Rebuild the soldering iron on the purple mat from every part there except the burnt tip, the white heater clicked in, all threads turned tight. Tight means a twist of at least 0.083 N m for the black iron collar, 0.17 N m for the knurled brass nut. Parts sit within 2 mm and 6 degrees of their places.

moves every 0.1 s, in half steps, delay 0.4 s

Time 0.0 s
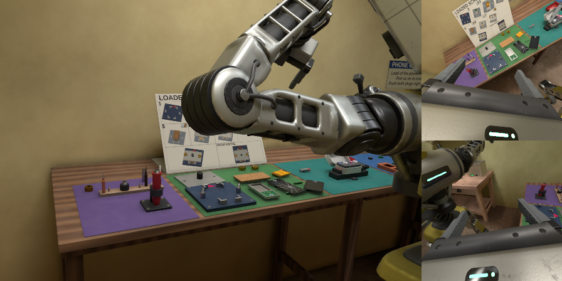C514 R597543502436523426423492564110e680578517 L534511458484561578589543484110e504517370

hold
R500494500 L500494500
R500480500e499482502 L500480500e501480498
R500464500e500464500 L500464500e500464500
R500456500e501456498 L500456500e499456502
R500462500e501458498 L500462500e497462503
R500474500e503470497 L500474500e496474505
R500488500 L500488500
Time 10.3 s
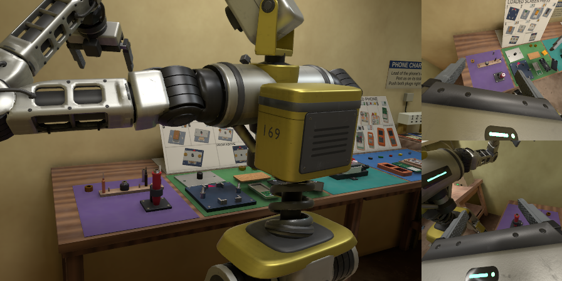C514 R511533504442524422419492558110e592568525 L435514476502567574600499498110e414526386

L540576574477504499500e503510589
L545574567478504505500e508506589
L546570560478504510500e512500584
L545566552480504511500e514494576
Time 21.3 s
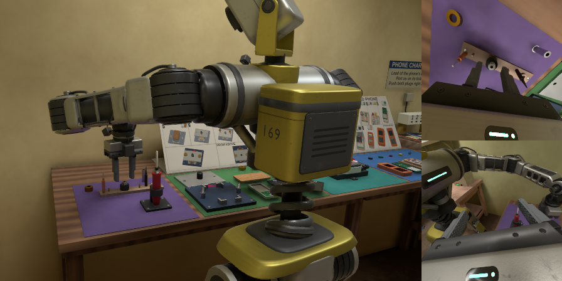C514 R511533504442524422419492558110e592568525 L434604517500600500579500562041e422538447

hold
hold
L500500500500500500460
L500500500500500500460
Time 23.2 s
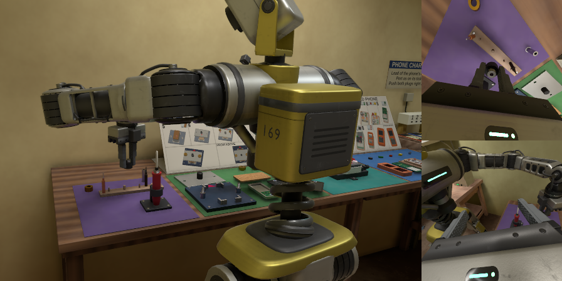C514 R511533504442523422419492558110e592568525 L439588514500600501556499583027e419533443

L560460449500464500500e493480489
L560478449500466500500
L555490455498470499500
L543500466498478499500
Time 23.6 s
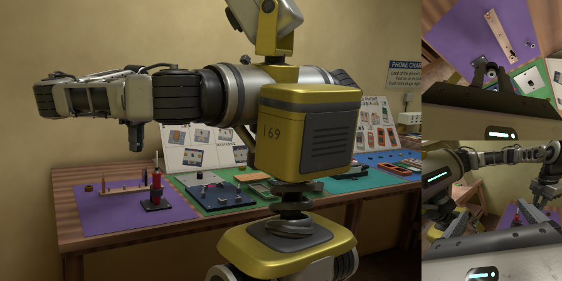C514 R511533504442523422419492558110e592568525 L448573506500600501531499595027e417528441

L528502477498486499500
L513502488
hold
hold
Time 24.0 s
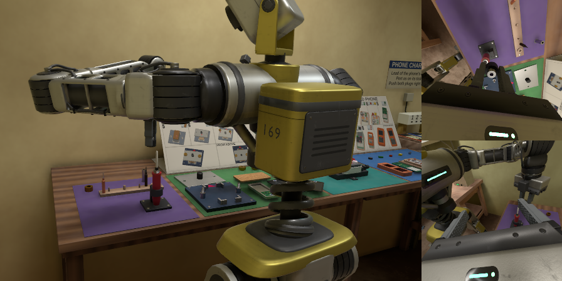C514 R511533504442523422419492558110e592568525 L460567495500600500507500600027e416525440

hold
hold
L500514500
L500526500
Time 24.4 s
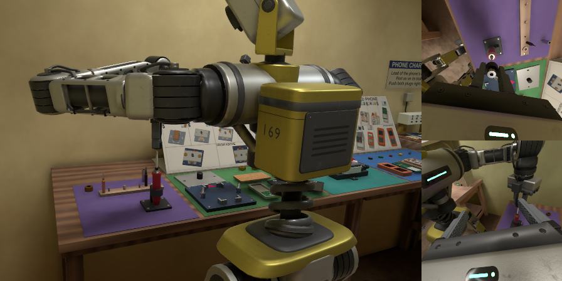C514 R511533504442523422419492558110e592568525 L464567492500600500501500600027e416525440

L500530500
L500528500
L500522500
L500516500
L500524500
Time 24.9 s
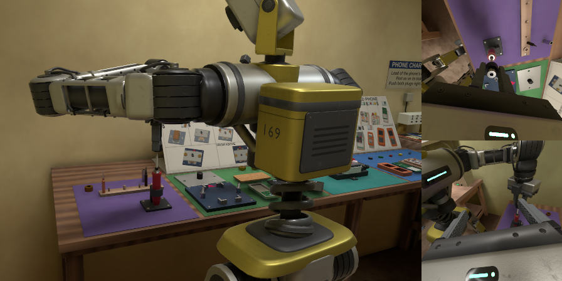C514 R511533504442524422419492558110e592568525 L464570492500600500501500600027e416527439

L500536500
L500538500
L500534500
L500528500
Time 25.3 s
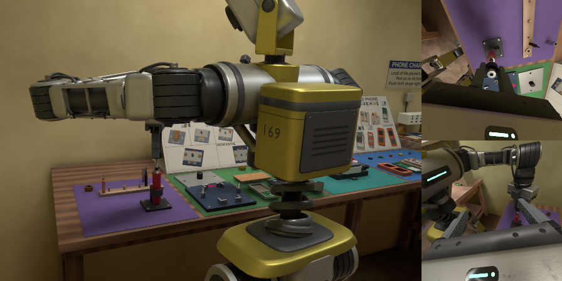C514 R511533504442524422419492558110e592568525 L464575492500600500501500600027e416529439

L500520500
L500510500
hold
hold
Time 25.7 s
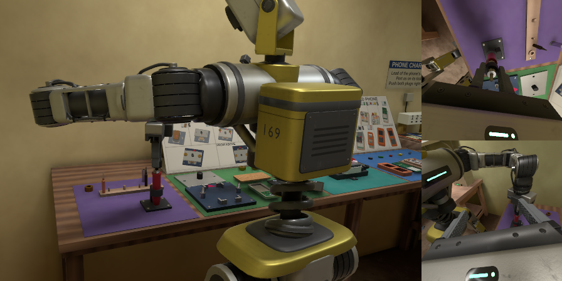C514 R511533504442524422419492558110e592568525 L464582492500600500501500600027e416533438

hold
L502502501500514500500
L502502501500532500500
L502502501500562500500
L502502501500590500500
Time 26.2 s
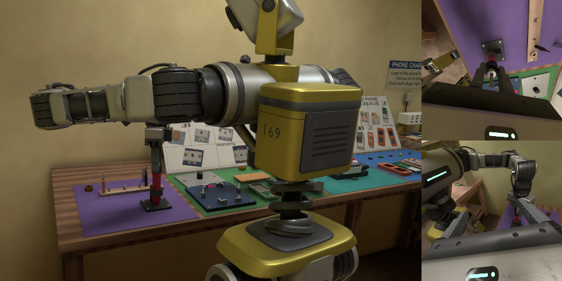C514 R511533504442524422419492558110e592568525 L464585492500600500501500600027e416534438

L502504501500604500500
L502504501500608500500e500486506
L502504501500608500500
L502504501500608500500
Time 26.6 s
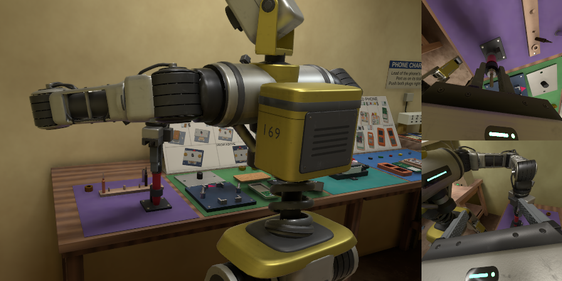C514 R511533504442524422419492558110e592568525 L464585492500600500524500597027e416533438

L502504501500608500500
L502504501500608500500
L500504500500608500500
L500504500500608500500
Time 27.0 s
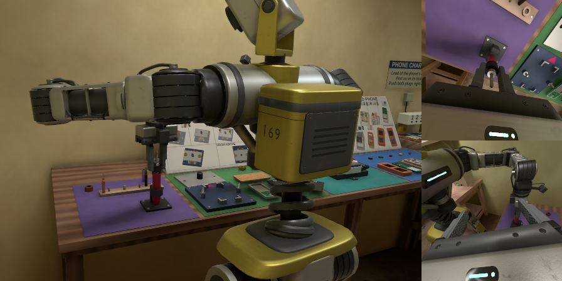C514 R511533504442524422419492558110e592568525 L464585492500600500585500553027e416531438

L500504500500608500500
L500504500500608500500
L500504500500608500500
L500504500500608500500e500486503
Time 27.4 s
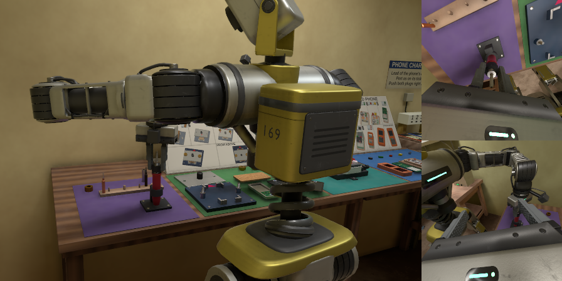C514 R511533504442524422419492558110e592568525 L464585492500600500597500477027e416530439

L500504500502608501500
L500504500502608501500
L500504500500608500500
L499504502500608500500
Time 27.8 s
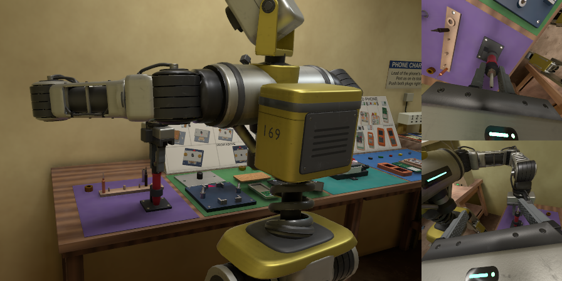C514 R511533504442524422419492558110e592568525 L464585492500600500553500415027e416529439

L499504502500608500500
L499504502502608501500
L499504502502608501500
L499502502500610500500
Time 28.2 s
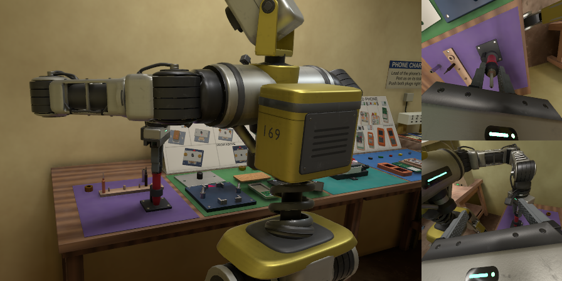C514 R511533504442524422419492558110e592568525 L464585492500600500477500403027e416527439

L499502502500608500500
L499502502500608500500e498492499
L500502503500608500500
L500502503500600500500
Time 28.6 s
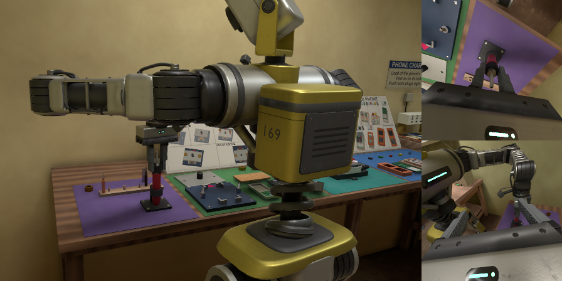C514 R511533504442524422419492558110e592568525 L464585492500600500415500447027e416527438

L500502503500564500500
L500502503500526500500
hold
hold
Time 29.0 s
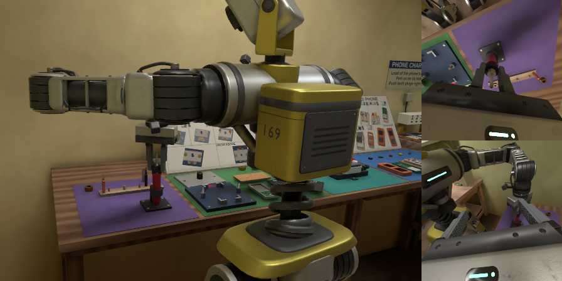C514 R511533504442524422419492558110e592568525 L464585492500600500403500523027e415525438

L500500500
hold
hold
hold
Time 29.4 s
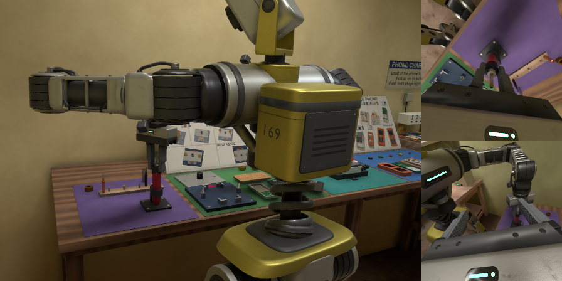C514 R511533504442524422419492558110e592568525 L464585492500600500413500550027e415525438

L500502503500486500510
L500502503500468500509
L502502501500438500500
L500500500500410500500
L500500500500398500500
L500500500500396500500
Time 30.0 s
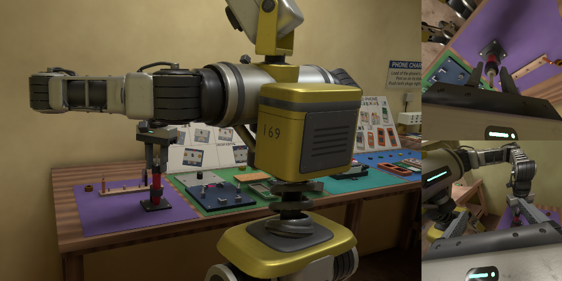C514 R511533504442524422419492558110e592568525 L464585492500600500410500544037e415525438

L500500500500394500500
L500500500500394500500
L500500500500394500500e500500500
L500500500500394500500
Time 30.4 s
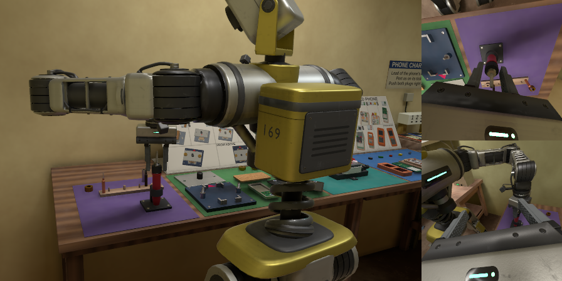C514 R511533504442524422419492558110e592568525 L464585492500600500402500481036e416527438

L500500500500394500500
L500500500500394500500
L500500500500396500500
L500500500500396500500
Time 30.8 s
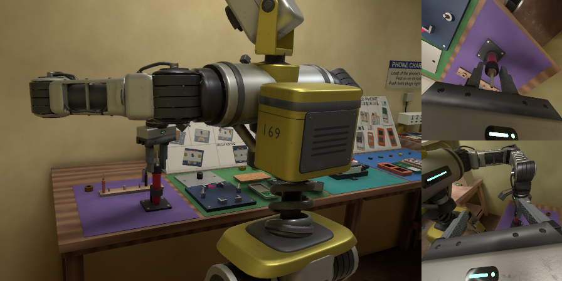C514 R511533504442523422419492558110e592568525 L464585492500600500444500417036e416528438

L500500500500394500500
L500500500500394500500e498500499
L500500500500394500500
L500500500500394500500
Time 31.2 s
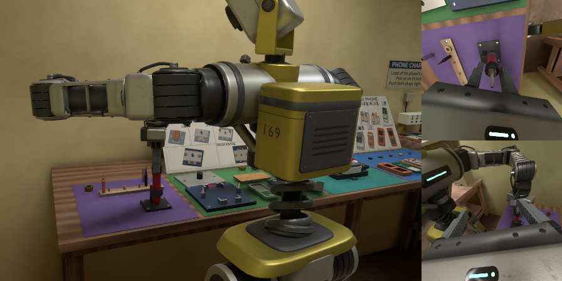C514 R511533504442523422419492558110e592567525 L464585492500600500518500402036e416529438

L500500500500394500500
L500500500502394501500
L500500500502394501500
L500500500500396500500
